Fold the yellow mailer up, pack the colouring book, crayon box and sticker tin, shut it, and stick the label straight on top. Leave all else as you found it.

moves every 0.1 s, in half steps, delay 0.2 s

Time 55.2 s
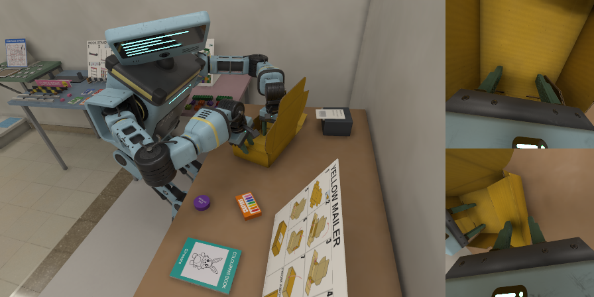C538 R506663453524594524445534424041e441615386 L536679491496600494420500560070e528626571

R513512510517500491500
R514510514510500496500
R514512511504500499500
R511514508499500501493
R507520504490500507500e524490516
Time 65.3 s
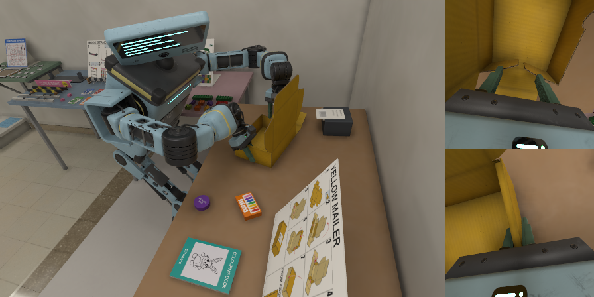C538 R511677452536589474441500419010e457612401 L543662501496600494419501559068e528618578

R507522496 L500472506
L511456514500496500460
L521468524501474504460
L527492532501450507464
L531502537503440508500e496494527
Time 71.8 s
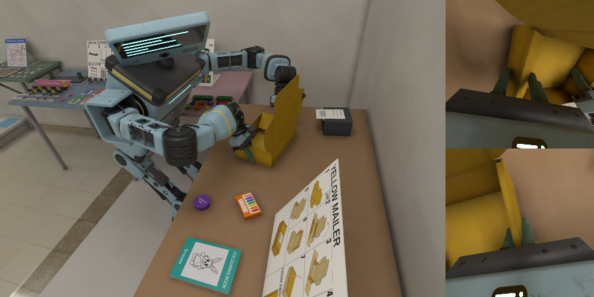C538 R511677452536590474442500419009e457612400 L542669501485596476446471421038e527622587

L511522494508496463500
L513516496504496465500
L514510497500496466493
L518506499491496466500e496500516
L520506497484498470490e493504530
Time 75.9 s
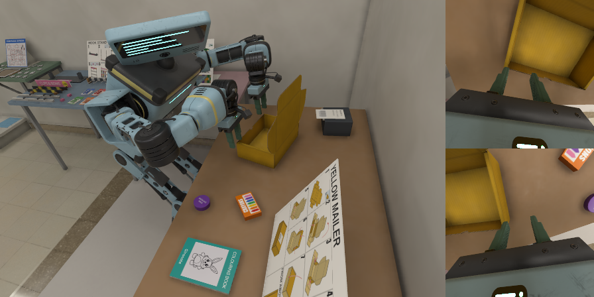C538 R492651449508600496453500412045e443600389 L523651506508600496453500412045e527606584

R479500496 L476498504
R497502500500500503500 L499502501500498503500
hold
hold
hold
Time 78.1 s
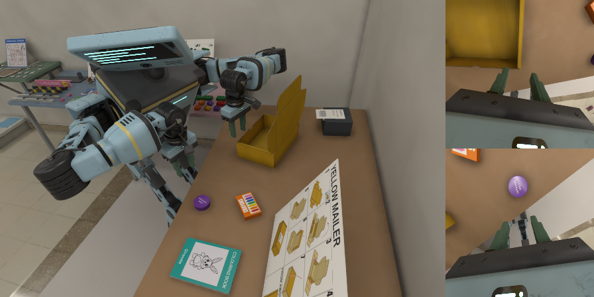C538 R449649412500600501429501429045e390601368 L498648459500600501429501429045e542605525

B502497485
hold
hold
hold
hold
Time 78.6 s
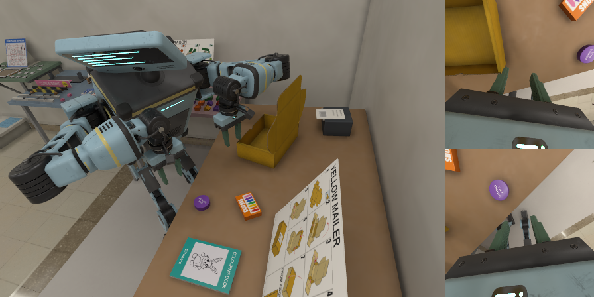C538 R441649406500600501424501435045e375601366 L493648449500600501424501435045e542605507

R521506453500508500540 L525500534
R539510409500516500540 L551500571
R547512394500520500540 L562500585
R548512392500520500540e511508500 L557500579
R547512391499520501534e523502503 L534500548
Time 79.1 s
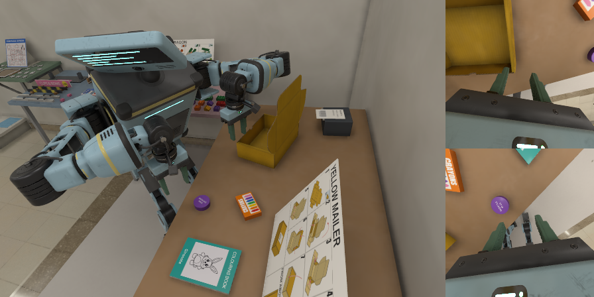C538 R446650393500600501419501441069e375603366 L500648459500600500424500435045e544606517

R547510391497520500500e533504504 L510500516500500500500
R547512391499520499500e537504506 L500500500
R545518392499520499500
R544530400497524500500
R538550411497530500500
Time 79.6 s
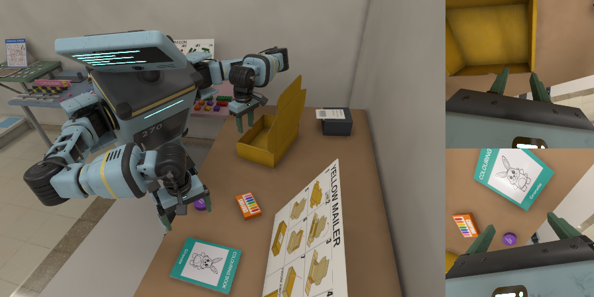C538 R459653364500600502409501458110e382604367 L506648468500600500424500435045e545607533

R528576438497540500500
R516590465497546500500
R506562486499532499500
R503522497499512499500
hold
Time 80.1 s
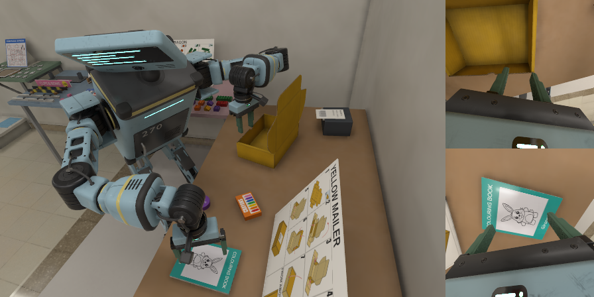C538 R466670347499600501401499490110e393613369 L506648468500600500424500435045e545607532

hold
hold
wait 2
L501500501
hold
hold
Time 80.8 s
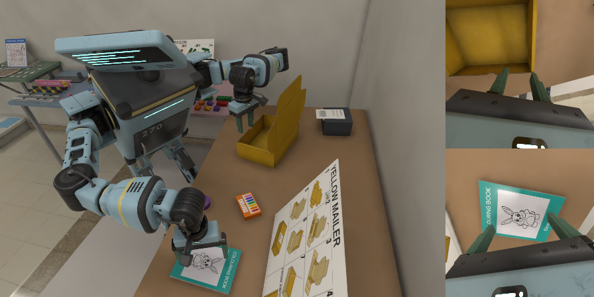C538 R466671347500600500400500492110e393614369 L506648468500600500424500435045e545607532

hold
R501520501
R501540501e503512500
R500540500
R500524500500498500500 L500498500
R499512504500486500500
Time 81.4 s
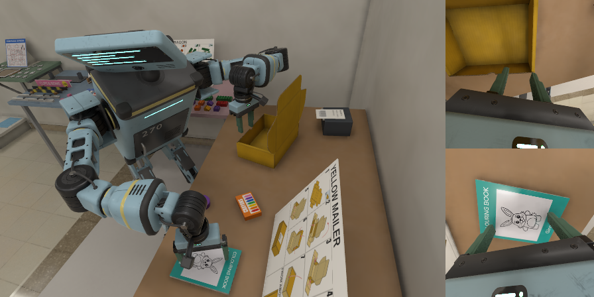C538 R466676347500600500400500492110e394616370 L506648468500600500424500435045e545608533

R499512507500472500500
R497512508500466500500
R497512508500464500500
R497512508500464500500
R497512508500462500500
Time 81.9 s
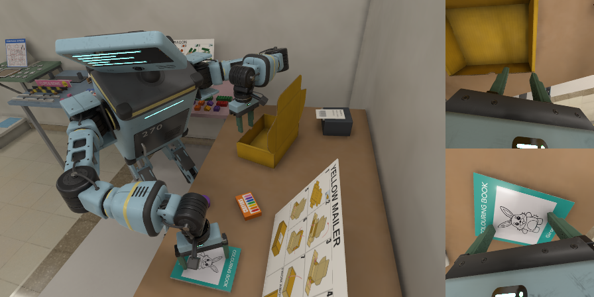C538 R466677348500600500403500476110e393617369 L506648468500600500424500435045e545608533

R496512510500462500500
R496512510500462500500e494500497
R497512511500462500500e493498499
R496512510500462500500
R497512508501462501500
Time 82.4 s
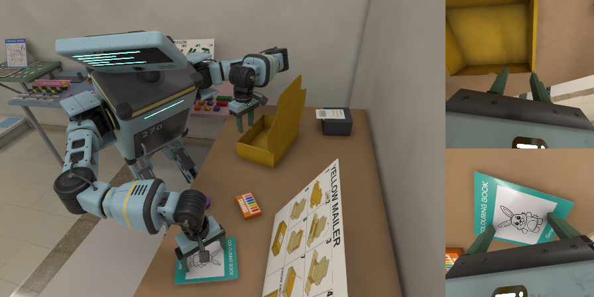C538 R466677351500600500416500446110e392617369 L506648468500600500424500435045e545608533

R497512508501462501500
R497512511500462500500
R496512510500462500500
R496512510500462500500
R497512508500462500500
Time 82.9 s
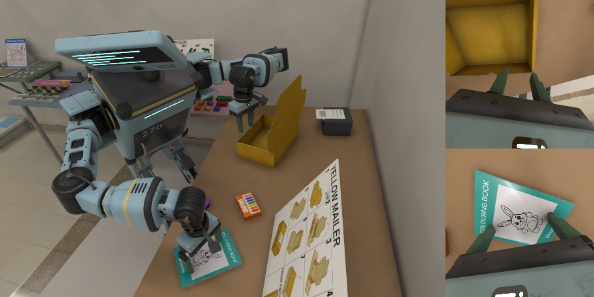C538 R465677354500600500441500419110e391617369 L506648468500600500424500435045e545608533

R497512508501462501500
R496512510501462501500e499498499
R497512511500462500500
R497512508500464500500
R497512511500462500500
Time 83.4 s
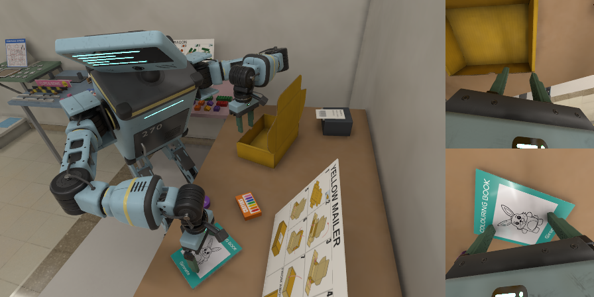C538 R465677356500600500467500406110e390616368 L506648468500600500424500435045e545608533

R496512510500462500500
R496512510500464500500
R497512508499464501500
R497512508499462501500
R497512508500464500500
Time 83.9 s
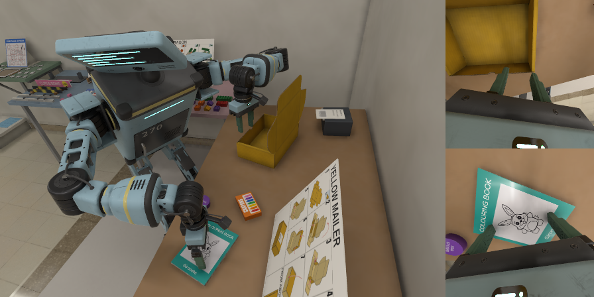C538 R465677359501600500503500400110e389617368 L506648468500600500424500435045e545608533

R496512510500464500500e496498499
R496512510499464501500
R497512508499462501500
R497512508500462500500
R496512510500464500500
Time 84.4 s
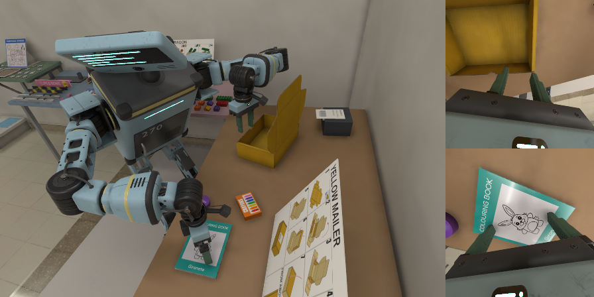C538 R464677361500600500532500405110e388616368 L506648468500600500424500435045e545608533

R497512508500466500500
R497512506500478500500
hold
hold
R500512500499510501500
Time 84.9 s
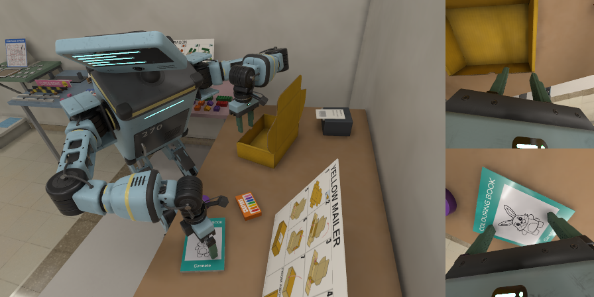C538 R464677363500600501558500418110e388617368 L506648468500600500424500435045e545608533

R500512500499522501500
R501512499500526500500
R501512499500528500500
R499512499500530500500e497500500
R497512500500532500500e497500500
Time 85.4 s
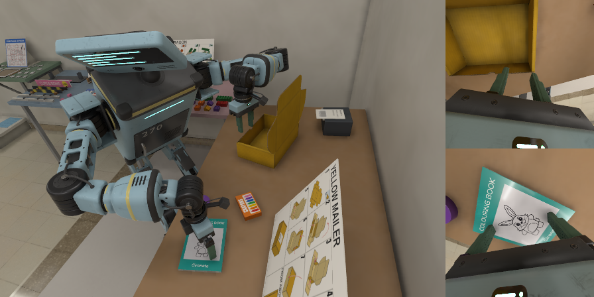C538 R464677363500600500548500412110e388617368 L506648468500600500424500435045e545608533

R497512500500532500500e497504500
R497512500500528500500e496504499
R497512500500518500500
hold
R499512499
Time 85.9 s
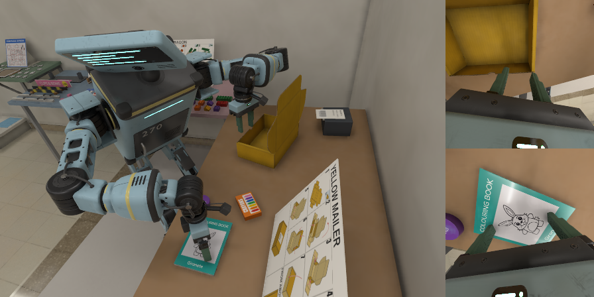C538 R464677364500600500522500403110e388616368 L506648468500600500424500435045e545608533

R499512499500504500500
R497506494500506500460 L499502490
R490482476500516500460 L480506446500490500500e499492439
R482456448500530500460 L460510398500480500500e491490384
R472456415500544500460 L450510374500476500500e479492360
